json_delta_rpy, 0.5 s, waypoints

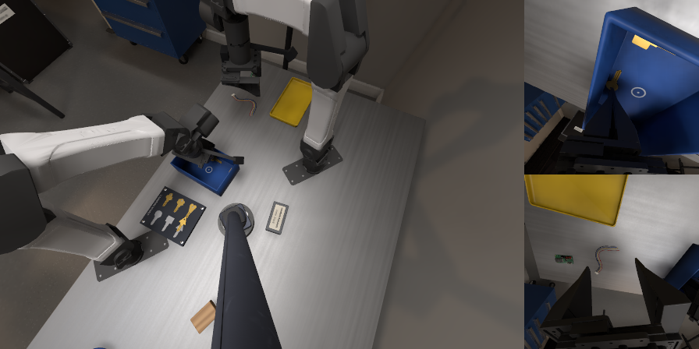R 324 -235 140, 0 -2 -100, -87 49 -2, 75. L 225 -11 23, 39 -4 -92, -61 74 -29, 0. Camera -110 -25 619, 32 -16 -93, -45 -89 0

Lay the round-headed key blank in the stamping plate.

{"left": {"position": {"x": 0.1, "y": 1.8, "z": -3.9}, "rotation": {"roll": 0.0, "pitch": 1.4, "yaw": -3.4}}}
